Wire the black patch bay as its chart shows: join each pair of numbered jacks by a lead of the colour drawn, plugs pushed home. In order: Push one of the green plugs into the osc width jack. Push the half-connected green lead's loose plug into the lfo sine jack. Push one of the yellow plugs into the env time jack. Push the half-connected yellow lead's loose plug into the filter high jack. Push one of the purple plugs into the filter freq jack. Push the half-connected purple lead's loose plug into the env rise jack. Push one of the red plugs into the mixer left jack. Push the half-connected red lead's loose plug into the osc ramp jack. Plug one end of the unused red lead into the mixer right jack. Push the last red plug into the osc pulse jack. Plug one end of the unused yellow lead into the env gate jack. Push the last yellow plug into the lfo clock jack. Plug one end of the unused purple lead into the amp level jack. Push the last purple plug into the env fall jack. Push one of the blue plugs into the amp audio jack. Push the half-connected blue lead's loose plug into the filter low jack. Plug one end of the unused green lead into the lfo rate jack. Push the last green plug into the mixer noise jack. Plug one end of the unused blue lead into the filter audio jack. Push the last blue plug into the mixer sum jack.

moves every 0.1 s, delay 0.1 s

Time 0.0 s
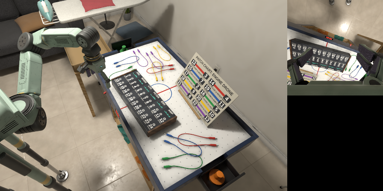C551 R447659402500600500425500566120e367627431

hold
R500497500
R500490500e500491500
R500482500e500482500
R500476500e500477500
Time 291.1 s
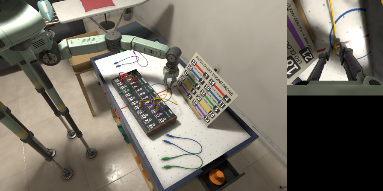C551 R542714443500600500401500484026e457653476

hold
R500502500
hold
R500500500500500500482
hold
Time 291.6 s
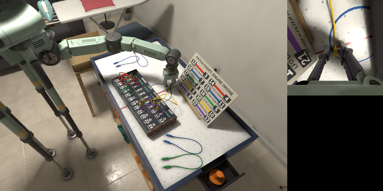C551 R542716443500600500401500484026e457655476

hold
hold
hold
hold
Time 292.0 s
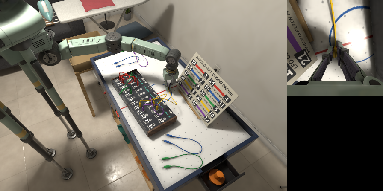C551 R542716443500600500401500484011e457655476

hold
R500500500500500500497
R500500500500500500497
R500500500500500500497
R500500500500500500497
R500500500500500500497
R500500500500500500497
R500500500500500500497
R500500500500500500497
R500500500500500500497
R500500500500500500497
R500500500500500500497
R500496500500500500497
R500488500500499499497
R500475500501497498497
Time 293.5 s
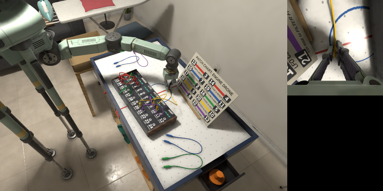C551 R542715443500600500401500484011e457654476

R498462500501493496497
R497448500501487493500e494477516
R494437501502481490497
R492431501501474486497
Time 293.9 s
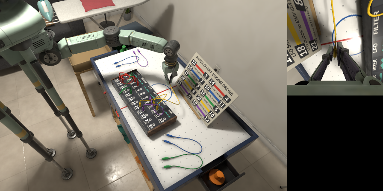C551 R541698443508600502405508471011e455647480

R491431500500470483500
R489434499498468482500
R486440497496468482500
R479451493495469482500
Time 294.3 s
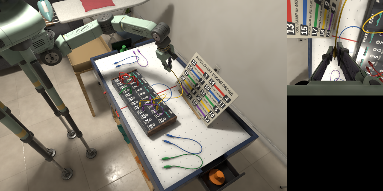C551 R537673443527596508425526439011e449633490

R471465486493471483500e484482516
R461479477491471483500e486488515
R451491470489471483500e489491511
R445498466487471483500e493491505
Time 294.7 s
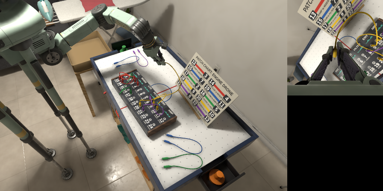C551 R525657437546587515466533412011e442624497

R441501463485471482500e498492498
R445507466485474482500e503494491
R452517469486478483500e508499486
R466530478489483485500e512505484
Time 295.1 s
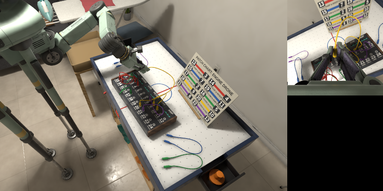C551 R500658422563575521514515402011e440620497

R478545485493488486500e515512484
R490555493496492488500e516520486
R499560498498496490500
R502557500499498492500
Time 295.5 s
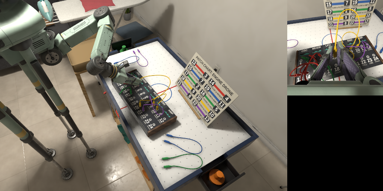C551 R492676416573563526531502405011e446624491

R502548500500499494500
R502534500500499497500
R501522501e504505494
R501511501500500500500e500494496
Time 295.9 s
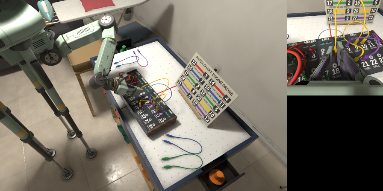C551 R493694416577557527533499406011e451634487

R500503500e499493498
Re500499500
hold
hold
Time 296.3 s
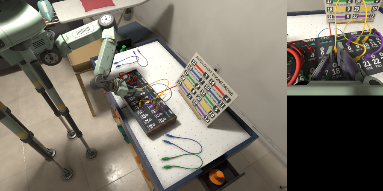C551 R493696416577558527533500406011e451633486

hold
R500505500
R498509500
R494507498e502499495
R490503497e501492492
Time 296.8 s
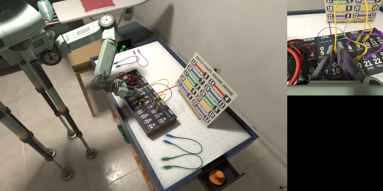C551 R493698416577558527533500406011e451634486

R492503497e501491492
R495506498e501493493
R496508498e501496494
R494509498500501503500
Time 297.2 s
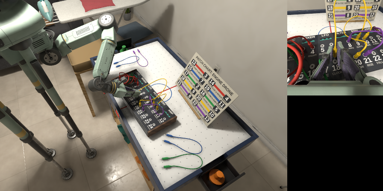C551 R491698416578556527533499406011e452630483

R493509498498501508500
R493508498495501514500
R493507498494500518500
R492506497494501520500
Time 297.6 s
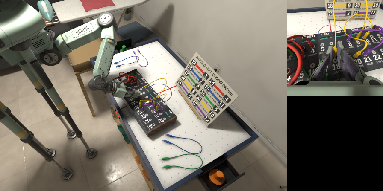C551 R490698416575561526533499406011e450629485

R492506497494501519500
R492506497494501518500
R495505498494500518500
R497504498494500518500
